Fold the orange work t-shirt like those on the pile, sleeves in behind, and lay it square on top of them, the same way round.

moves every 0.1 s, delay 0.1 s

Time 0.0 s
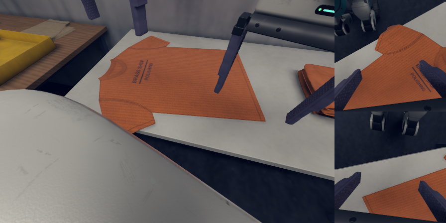C554 R544554291500600500418500557128e596499238 L475530324500600500418500557128e408480294 E535553

hold
E491500
E468499
E435498
E402497
E377497
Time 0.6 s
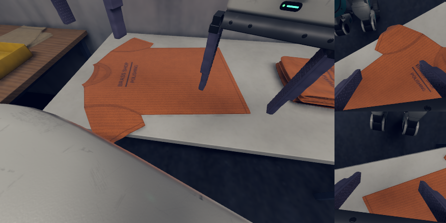C554 R533554297500600500410500543128e593499253 L460530318500600500410500543128e399480278 E525553

E366496
E369496
E386497
E416498
E451499
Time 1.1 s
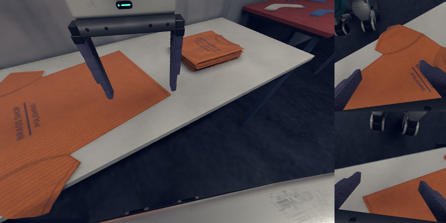C553 R487555303500600500402500482128e562499302 L416531278500600500402500482128e390480209 E490552

hold
hold
hold
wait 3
B500500502
B498500512
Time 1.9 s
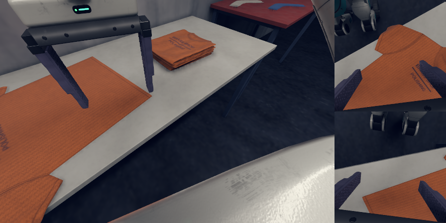C553 R475555300500600500406500466128e548499311 L409531262500600500406500466128e395480190 E480552

B494500528
B491500544
R499499498 L499500498 B489499557
R499500499 B487499564
L500500499 B487499566
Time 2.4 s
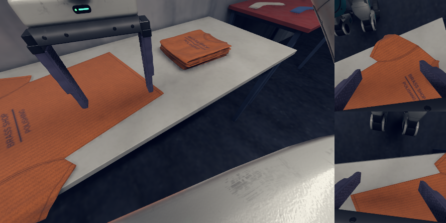C553 R475555300500600500406500466128e548499311 L409531262500600500406500466128e395480190 E480552

B488500563
B489500555
B491500542
B495499525
R501500501
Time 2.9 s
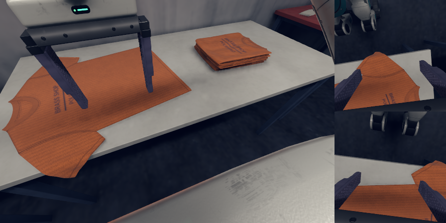C553 R475555300500600500406500466128e548499312 L409531262500600500406500466128e394481190 E480552

L501500503
hold
R500500500
hold
hold
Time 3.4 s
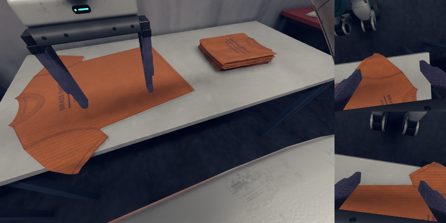C553 R475555300500600500406500466128e548499311 L409531262500600500406500466128e395480191 E480552

E504500
E524500
E551500
E572500
E573500
E553500
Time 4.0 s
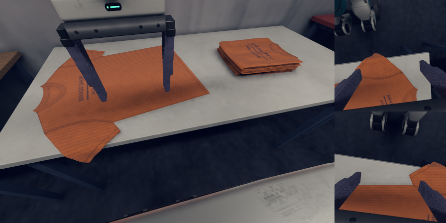C553 R484555302500600500402500478128e558499305 L414531274500600500403500478128e391480204 E487552

hold
hold
hold
hold
hold
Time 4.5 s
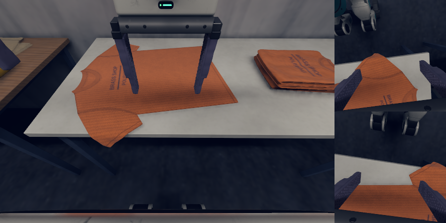C553 R501555304500600500400500501128e574499290 L426531292500600500400500500128e388480230 E500552

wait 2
L499500500500499500500
L498500500500498500500
L496499501501495499500
L493499501501492498500
L490499501502489498500
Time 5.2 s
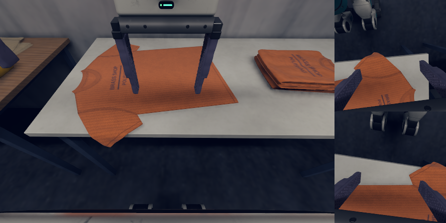C553 R501555304500600500400500501128e574499290 L425530292501600501400501495128e387481229 E500552

L488499502502486498500
L486499502502483497500
L484499502502481496500
L482500501502478495500
L480501501501476494500
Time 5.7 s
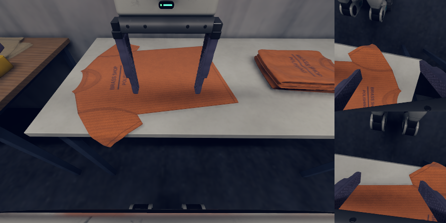C553 R501555304500600500400500501128e574499290 L417530293506600506407508465128e384484225 E500552

L478502502501474494500e488515491
L477503502500472493500e487517491
L477505501500470492500e487518490
L476507501499468491500
L476510501498467489500
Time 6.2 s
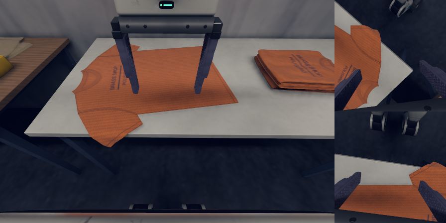C553 R501555304500600500400500501128e574499290 L405532294516598512439520423128e377493219 E500552

L477512502496466489500e487523492
L478515502495466488500e487525495
L479518503493465487500e488526496
L481520504492465486500e489527498
L484522506490465486500e490526501
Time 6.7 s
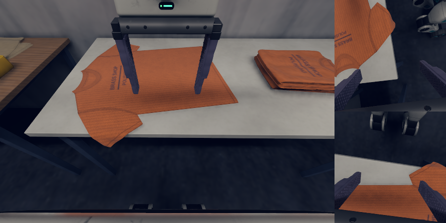C553 R501555304500600500400500501128e574499290 L394539295528594518497520402128e370506215 E500552

L488524508489465486500e490528504
L491526509487466486500e491528506
L495527510486467486500e492528509
L498528512484468487500e493528513
L502528514483469487500e494528516
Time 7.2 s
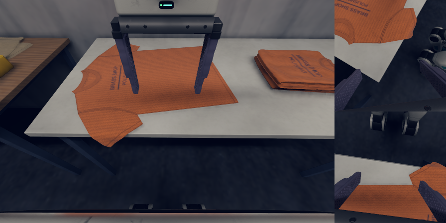C553 R501555304500600500400500501128e574499290 L388554300542589520564487424128e365521217 E500552

L506528516481470488500e496526519
L510526518481471489500e497521521
L513526518480471491500
L515524519479472493500
Re500500500 L517523520479474494500e502516528
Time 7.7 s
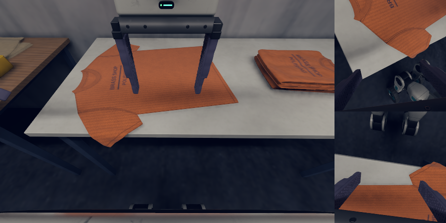C553 R501555304500600500400500501128e574499290 L393568309550585514586453479128e363534228 E500552

L519520520480475496500e503510527
L520516520480475498500e504506528
L521517519480475500500e505504527
L520514519481476502500e507502528
L519511518482477504500e508498529
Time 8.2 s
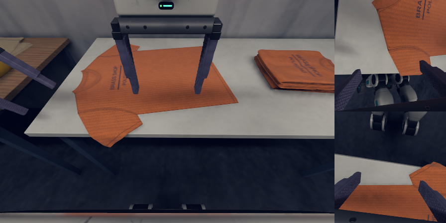C553 R501555304500600500400500501128e574499290 L404578320550587505579452538128e366540243 E500552

L517509517484477506500e509496528
L516507517486478507500e509493525
Re500500500 L514506516487478508500e510490523
Re501501500 L511504515488478509500e510489522
L509502514490479510500e511488519
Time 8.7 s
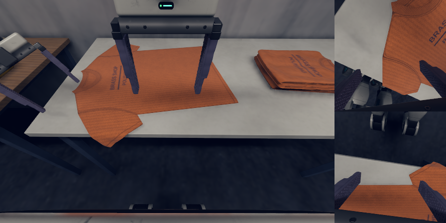C553 R501555304500600500400500501128e574499290 L412583329538592497558478578128e371537258 E500552

L508500514492479510500e511486518
L506498513494480510500e511486517
L504497512495481510500e510487513
L501497511496482510500e510486512
L500496510498483509500e509485510
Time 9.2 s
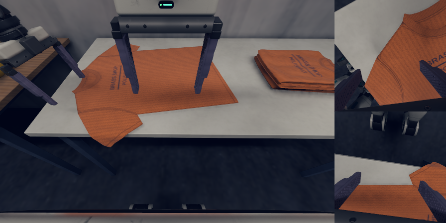C553 R501555304500600500400500501128e574499290 L416582336522598496526498596128e377530268 E500552

L499495510499484509500e509487509
L499494509499485508500e509490509
L499494507500487507500e508489508
L498495506501489507500e506488504
L498495506501491506500
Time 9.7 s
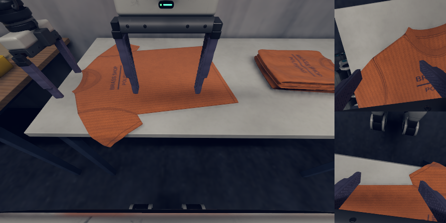C553 R501555304500600500400500501128e574499290 L415579341507600498498502600128e382523273 E500552

L498496505500492504500
L498497503500494503500
L498497502501496503500
L499498501501498502500
hold
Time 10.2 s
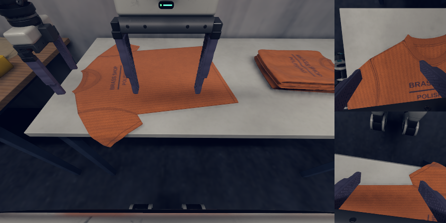C553 R501555304500600500400500501128e574499290 L414577343500600500486500599128e384520275 E500552

hold
R505501505500503500497 L500501500500500500497
R511502510500506500494 L500502500500500500494
R516503513500508500500 L501502501
R517503514500510500490 L501502500500500500489
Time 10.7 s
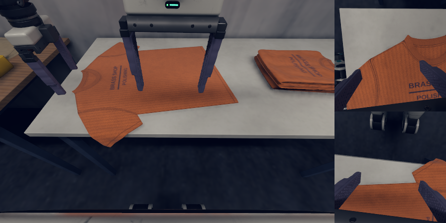C553 R504555307500600500400500506125e576500290 L414578343500600500486500599126e384520275 E500552

R518504515500511500500 L500503500
R519504516500511500495 L500503500500500500495
R521505518500512500500 L500504500
R522506519500513500494 L500504500500500500494
R523507521500514500500 L500505500
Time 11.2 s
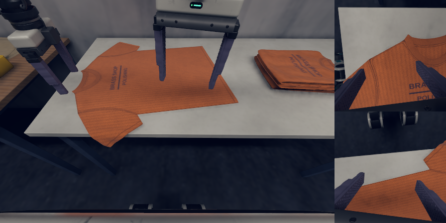C553 R515558316500600500404500528107e583502289 L414579343500600500486500599106e384521275 E500552

R524508522500515500495 L500505501500500499494
R525510522500516499500e513503496 L500506501
R526510522501516499493 L500506500500500500494
R526510523501516500500 L500506499
R526512524500517500494 L500506500500500500493
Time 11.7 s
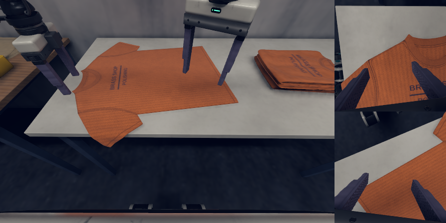C553 R528563328500600500416500554095e591505288 L414582343500600500486500599094e384522275 E500552

R527513524500518500500 L500507501
R527514524500518499493 L500508500500499500493e500499500
R526514524501518500500 L500508500
R526514525501518500494 L500508500500500500493
R527515525500517500500 L500509500
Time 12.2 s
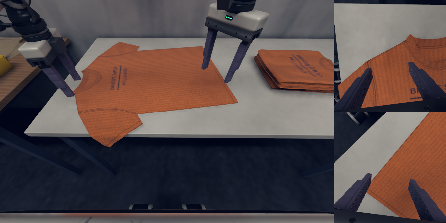C553 R541569340500600500436500577082e595510288 L414586343500600500485500599080e384523275 E500552

R527516526500515499494 L500509500500500500495
R528518527501513499500 L500509500
R528519528501513500495 L500509500500500500496
R528521527500513500500 L500509500
R526521526501512500494 L500509500500500500497
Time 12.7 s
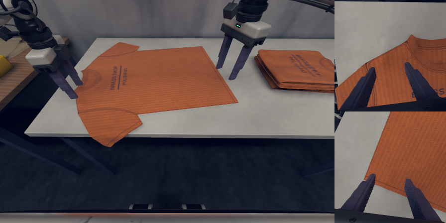C553 R558580355500600499463500593065e595516290 L414591343500600500485500599064e383525275 E500552

R521521522501511499500 L500510500
R517521517501511499496 L500510500500500500497
R512520512501510500500 L500510500
R507518508501509500500 L500510500
R503517503 L500509500
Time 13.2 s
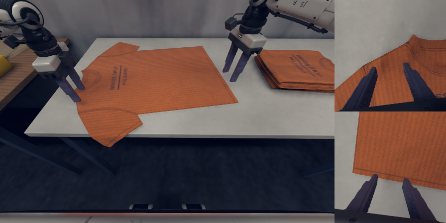C553 R568591365500600500483500598055e592523293 L414597343500600500485500599058e383527275 E500552

R500516501500502500497 L500509500500500500495
R500516500 L500509500
R500515500 L500508500
R500513500 L500508499
R500512500 L500507499500500500497
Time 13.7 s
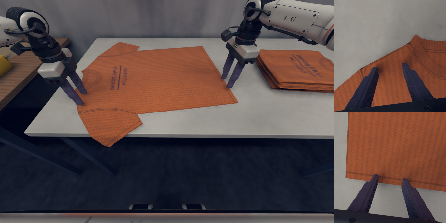C553 R568600365500600500486500599052e592527294 L414602343500600500485500599053e383528275 E500552

R500510500 L500506500
R500509500500500500497 L500505501
R500506500 L500503500
hold
hold
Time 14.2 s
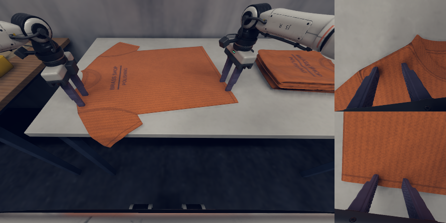C553 R568604365500600500486500599052e592530294 L414604343500600500485500599050e383530275 E500552

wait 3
R500502500 L500502500
R500503500 L500503500
R500504500 L500504500
L500505500
R500505500
hold
hold
R500503500500500500493 L500504500499500500492
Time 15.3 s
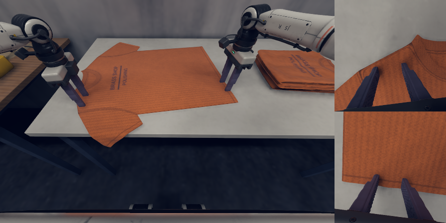C553 R568604366500600500486500599049e592530295 L414604344500600500485500599050e383530276 E500552

R500503500500500500490 L500503500499500500490
hold
R500502500
R500502500500500500497 L500503500500500500497
hold
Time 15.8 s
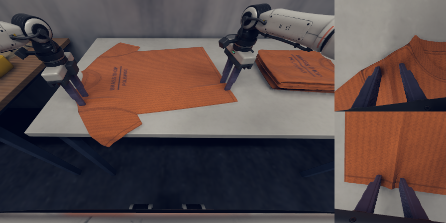C553 R568604365500600500486500599037e592530294 L414604344500600500485500599038e383530276 E500552

hold
R500503500499499500495 L500503499499500500493
hold
R500503500500500500500
Re500497500
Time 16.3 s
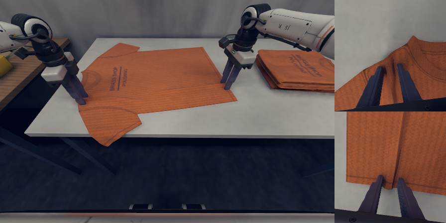C553 R568604365500600500485500599032e592530295 L414604343500600500485500599031e383530275 E500552

R500502500500500500494 L500503500500500500495
hold
hold
hold
R500503500499500500494 L499503500499500500494
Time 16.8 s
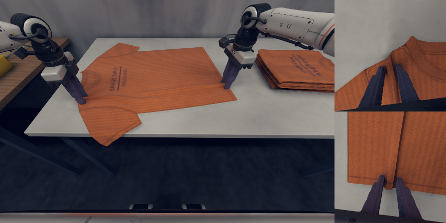C553 R568604365500600500486500599026e592529294 L414604343500600500485500599026e383530275 E500552

hold
R500503500500500500500
hold
R500503500500500500494 L500503499500500500494
hold
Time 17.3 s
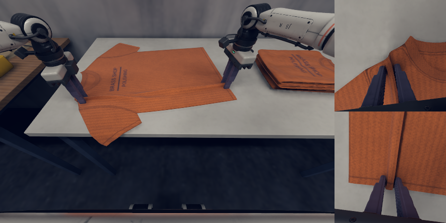C553 R568604365500600500486500599015e592529295 L414604344501600500485500599015e383530276 E500552

hold
hold
R501502500499500500495 L500503500499500500495
hold
R500503500500500500500
hold
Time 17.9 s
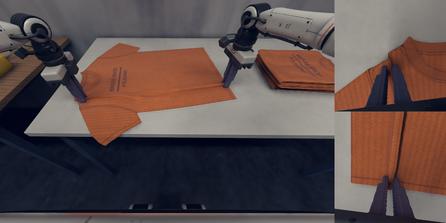C553 R568604365500600500486500599011e591529295 L414604343501600500485500599011e383530275 E500552

R501503500500500500495 L499503500500500501495
hold
R500503500500500500503
hold
R501503500499500500495
L500503500499500500490
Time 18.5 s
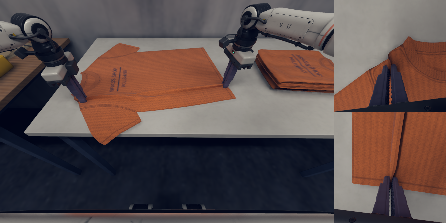C553 R568604366500600501485499599004e592529294 L414604343500600500485500599005e383530275 E500552

hold
L499503500500500500500
hold
hold
hold
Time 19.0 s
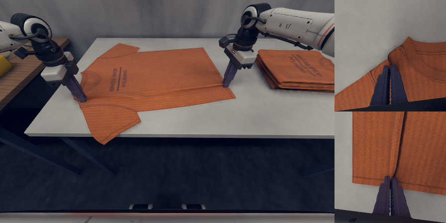C553 R568604366500600500485500599003e591529295 L414604343500600500485500599004e383530275 E500552

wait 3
R501497499501501500500 L500497500501500500500
R501491498503501500500 L501491499502501501500
R501485497504500501500 L501485499503501501500
R501482497504500501500 L501482499504500501500
R501480497504501501500 L501481499505500500500
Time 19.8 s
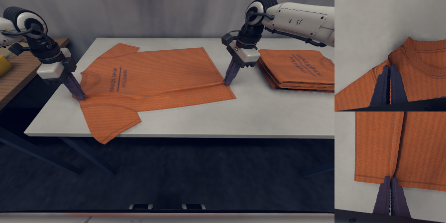C553 R568599364499600504486495599003e596526292 L415599343499600504486496599004e382528274 E500552

R502479496504501501500 L501479498505500500500e495490492
R502477495505500501500 L501477498505500501500
R502476494506500501500 L502475498505501501500
R502474493506501501500 L501474497506501501500
R502472492506501501500 L501472496507501501500
